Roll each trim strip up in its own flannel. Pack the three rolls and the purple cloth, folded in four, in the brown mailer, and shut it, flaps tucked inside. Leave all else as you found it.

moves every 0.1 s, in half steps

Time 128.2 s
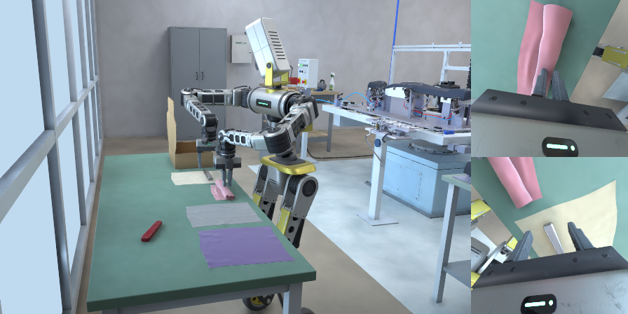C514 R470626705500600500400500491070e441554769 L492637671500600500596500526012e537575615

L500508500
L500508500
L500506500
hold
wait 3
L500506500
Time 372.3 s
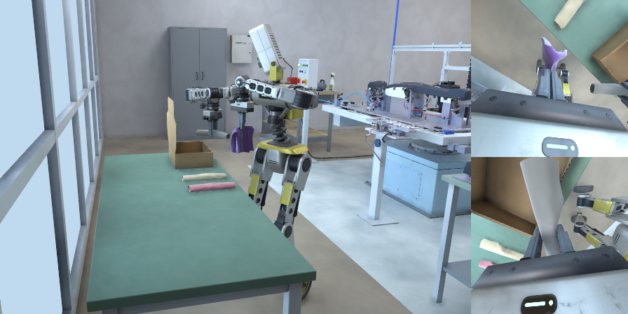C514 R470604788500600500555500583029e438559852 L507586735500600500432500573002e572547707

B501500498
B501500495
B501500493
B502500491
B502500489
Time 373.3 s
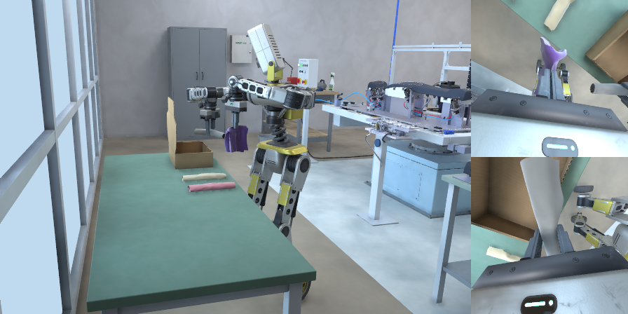C514 R466604794500600500561500579029e439559860 L499586738500600500438500578002e562547705

B504501483
B504500483
B503500484
B503500485
B503500486
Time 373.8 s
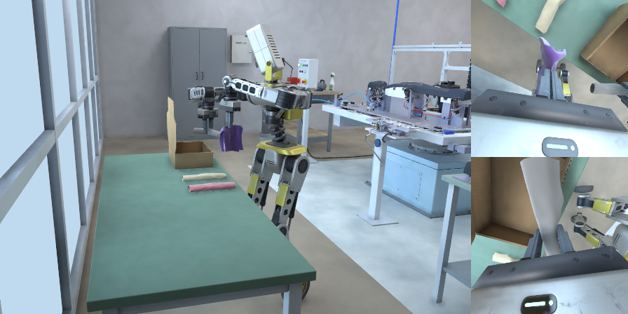C514 R463604798500600500566500575029e440559866 L493586740500600500443500582002e553547704

B502500487
B502500489
B502500491
B501500494
B501500496
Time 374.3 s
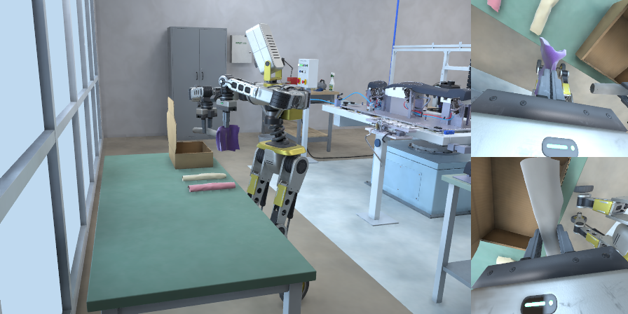C514 R462604801500600500569500572029e441559870 L489586742500600500446500584002e548547704

hold
B500500498
B500500497
B501500495
B502500492
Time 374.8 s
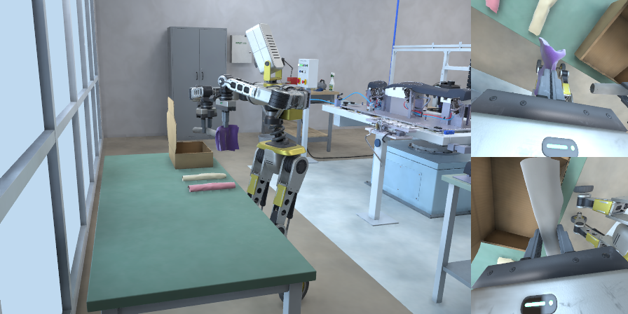C514 R461604802500600500570500572029e441559871 L488586743500600500447500585002e546547704

B502500490
B502500488
B503500486
B503500485
B503500484
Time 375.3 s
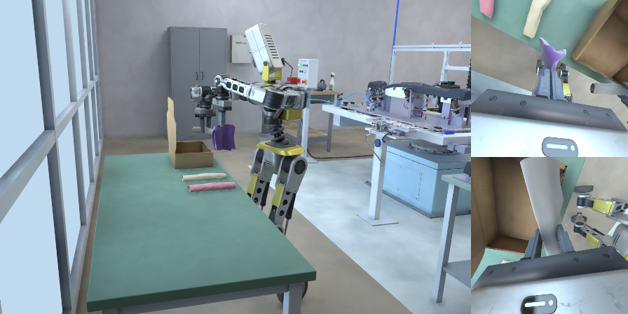C514 R459604806500600500573500568029e443559876 L483586745500600500451500587002e539547703

B503500483
B504500483
B504500483
B503500484
B503500484
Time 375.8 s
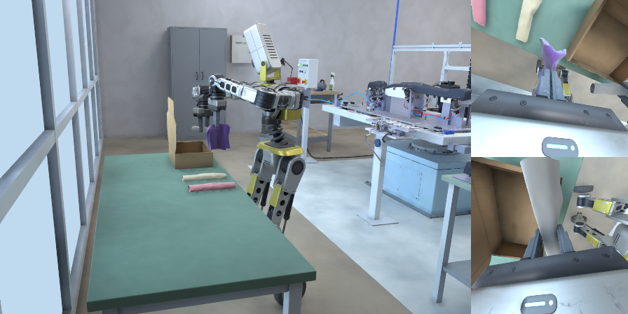C514 R457604811500600500577500564029e445559882 L476586749500600500456500590002e530547704

B503500485
B502500487
B502500489
B502500491
B501500493
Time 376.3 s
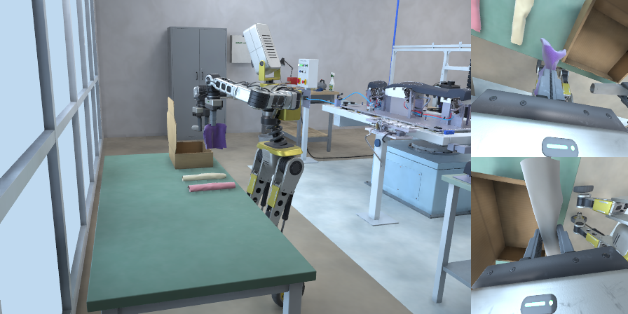C514 R456604815500600500580500560029e447559886 L472586752500600500461500592002e524547704

B501500495
hold
B500500499
B500500498
B501500495
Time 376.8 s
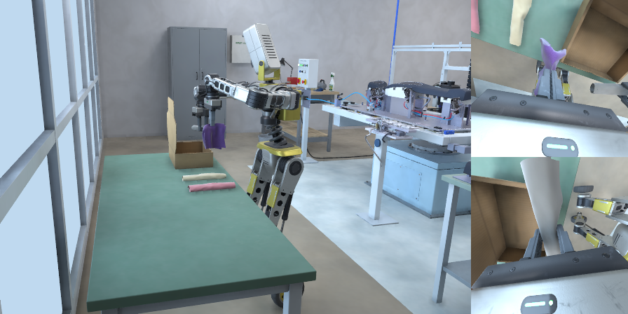C514 R455604816500600500581500559029e447559887 L471586753500600500462500592002e522547705

B502500492
B502500490
B502499488
B503499487
B503500485
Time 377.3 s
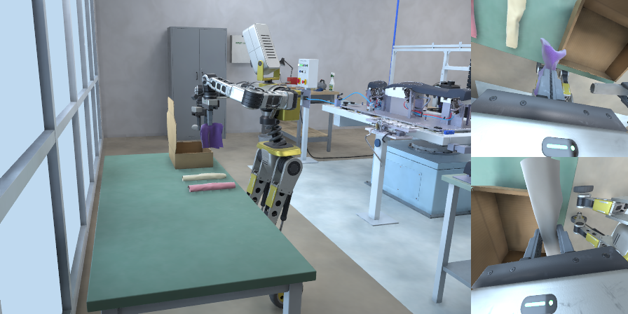C514 R454604820500600500583500556029e449559891 L468586756500600500465500594002e517547706

B503501484
B503500483
B503500483
B503500483
B503500484
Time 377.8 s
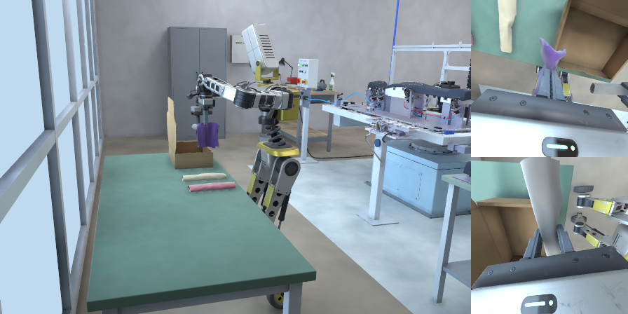C514 R453604825500600500586500550029e452559897 L462586761500600500471500596002e508547707

B504500485
B503500485
B503500486
B502500488
B502500490
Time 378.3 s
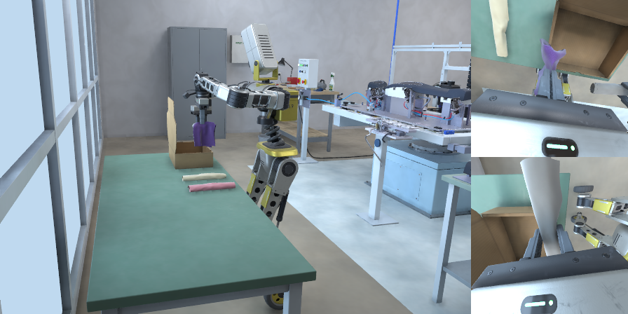C514 R452604830500600500589500546029e455559902 L458586765500600500476500597002e501547709

B501500492
B501500495
B501500497
B501500497
B501500493
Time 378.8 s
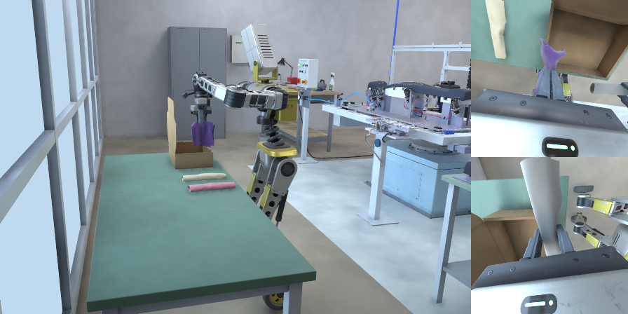C514 R452604832500600500590500544029e456559903 L456586767500600500478500598002e498547710

B503500486
B504500480
B504500479
B503500484
B502500492
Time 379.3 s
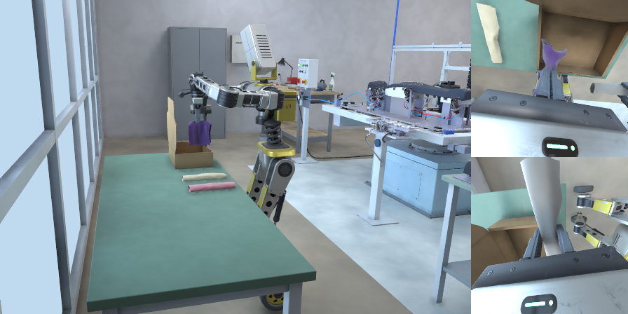C514 R451604837500600500592500538029e460559908 L452586772500600500485500599002e490547713

hold
hold
hold
hold
hold
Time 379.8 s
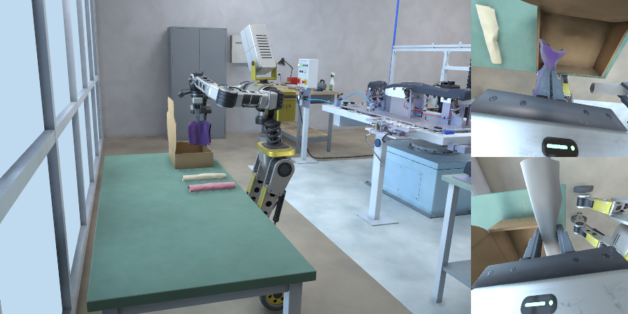C514 R451604838500600500593500538029e460559909 L451586772500600500485500599002e489547713

hold
hold
hold
hold
hold
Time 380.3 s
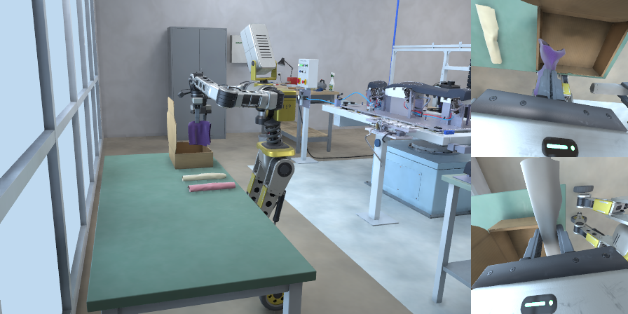C514 R451604838500600500593500538029e460559909 L451586772500600500485500599002e489547713

hold
hold
hold
hold
hold
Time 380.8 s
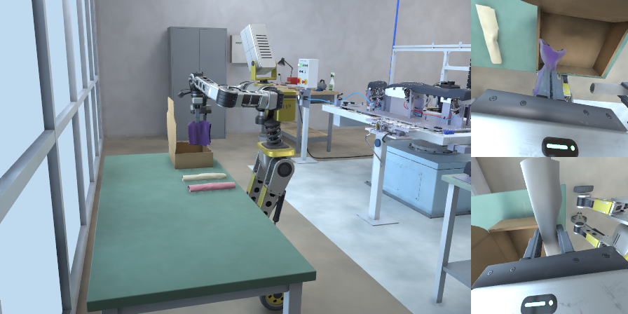C514 R451604838500600500593500538029e460559909 L451586772500600500485500599002e489547713

hold
hold
hold
hold
hold
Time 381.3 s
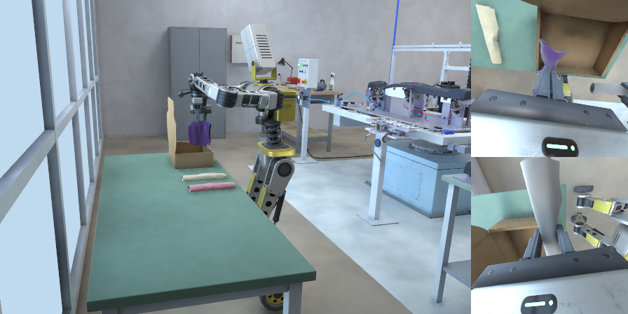C514 R451604838500600500593500538029e460559909 L451586772500600500485500599002e489547713

hold
hold
hold
hold
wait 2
L499500503
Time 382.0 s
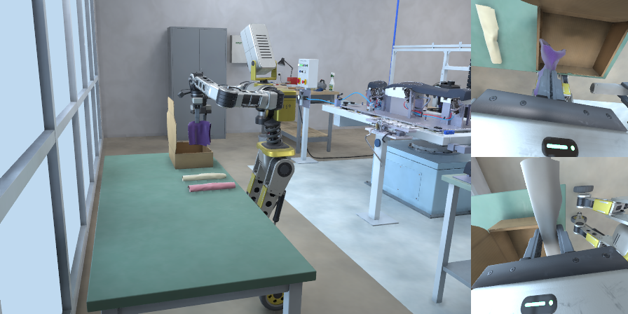C514 R451604838500600500593500538029e460559909 L451586772500600500485500599002e489547713

R500498506 L492500513
R498498513500502500500 L484500527500498500500
R496498520500504500500 L475502545500496500500
R498498524500504500500 L470504555500494500500
R496498527500504500500 L469506557500494500500
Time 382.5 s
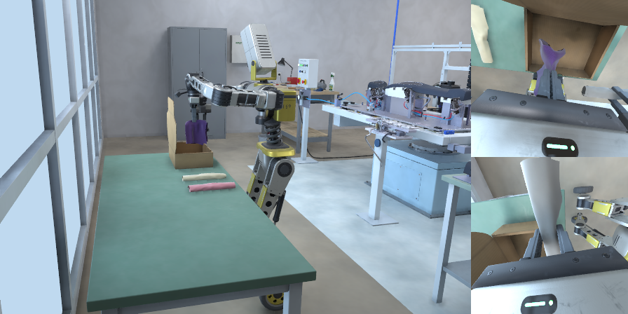C514 R450604842500600500593500536029e462559912 L446586783501600500481500598002e484546721

R497496528500504500500 L468508555501494502500
R497496528500504500500 L469512553501496502500
R496496527500504500500 L471514550500496500500
R496498527500504500500 L471520550500496500500
R497498528502504499500 L472528548501496502500
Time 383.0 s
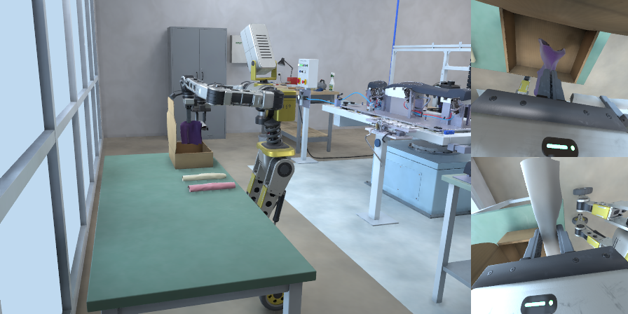C514 R449603850500600500595500532029e467558918 L437591797501600500477500597002e477547736

R497498528502504499500 L474534543501496502500
R496496527500504500500 L478534535501496502500
R496496527500504500500 L486534526500496500500
R496496527500504500500 L493536515e495512516
R496498527500504500500 L495536510e498512507
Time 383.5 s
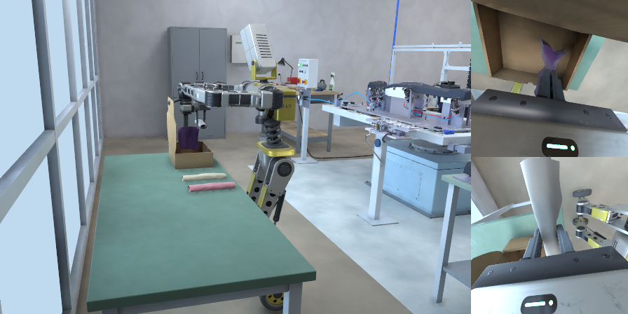C514 R448602857500600500596500528029e473557924 L433600804500600500474500597002e474551745

R498498526 L496536506e498516505
R499498528500502500500 L498540505e499522504
R496496527500504500500 L498538505e499520504
R497496522 L499532503e502514499
R497498516 L500526500
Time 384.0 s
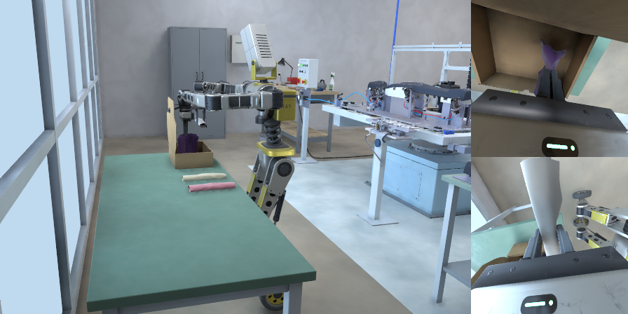C514 R448601864500600500597500526029e478556928 L432610805500600500474500597002e474556746

hold
R501502502 L500504500
hold
hold
hold
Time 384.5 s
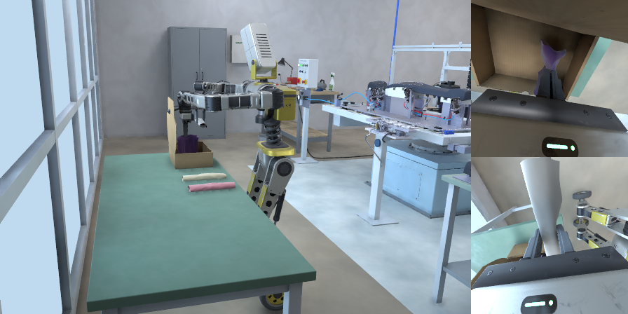C514 R448602864500600500597500526029e479556929 L432611805500600500474500597002e474557746

hold
hold
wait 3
L501506497
L502512495503500501500
L503520490
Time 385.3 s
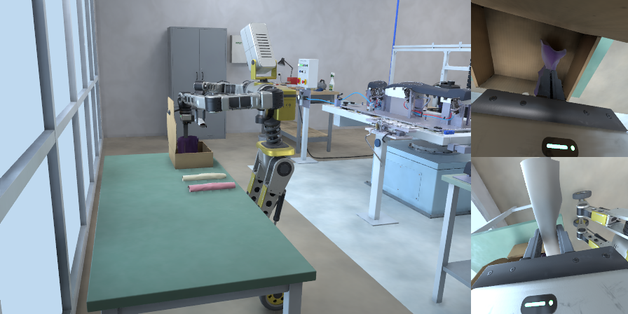C514 R448602864500600500597500526029e479556929 L433612804500600501474499597002e474558745

L502522489503500501500
L503522484503500501500
L506520481504500501500
L506518479504500501500
L506518479504500501500
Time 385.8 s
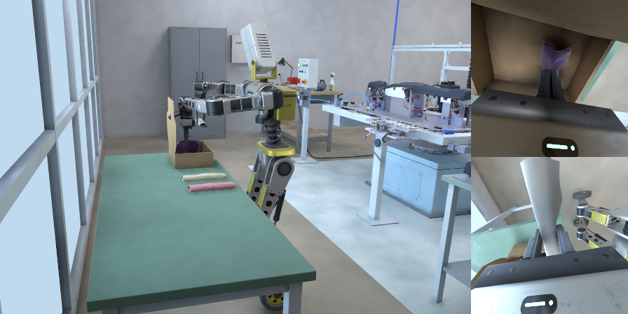C514 R448602864500600500597500526029e479556929 L434618800499600504474495597002e476561739

L506520479503500501500
L506520479503500501500
L506518479
L506520481503500501500
L504520482
